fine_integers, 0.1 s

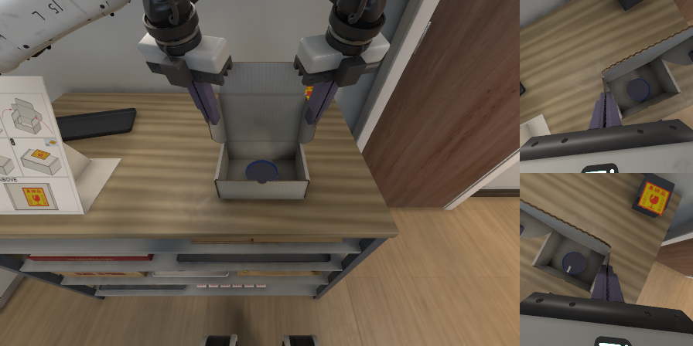R 533 -116 1002, 30 6 -95, 30 -95 4, 2. L 533 105 1002, 29 -6 -95, -31 -95 -3, 2. Base. Head 0 49. Camera 148 0 1252, 66 0 -75, 0 -100 0
53328,-11570,100247,-30573,-4775,-4770,226,53287,10511,100181,30526,-4867,4727,226,0,0,0,7,8480

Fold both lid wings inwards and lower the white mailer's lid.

52243,-10615,99395,-31036,-1581,-4610,0,52298,9648,99382,31046,-1673,4540,14,-9,4,3,37,8481
